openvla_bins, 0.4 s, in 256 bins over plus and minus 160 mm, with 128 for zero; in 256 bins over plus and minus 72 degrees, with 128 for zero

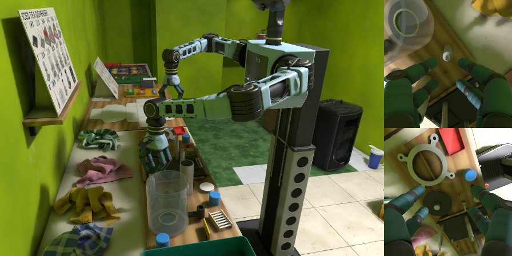R -106 -147 1487, -2 92 40, 98 10 -18, 65, tips 19 -41 132, 19 40 131, -19 40 131, -19 -40 131. L -133 142 1031, -7 95 31, -89 -20 42, 28, tips 19 22 131, 19 -22 131, -19 -22 131, -19 21 131. Base. Camera 1484, 2 -92 -40

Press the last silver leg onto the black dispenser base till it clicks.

133 145 151 129 96 114 231 128 121 128 128 135 128 128 135 128 128 121 128 127 157 141 128 128 128 64 128 128 128 128 128 128 128 128 128 128 128 128 128 128 128
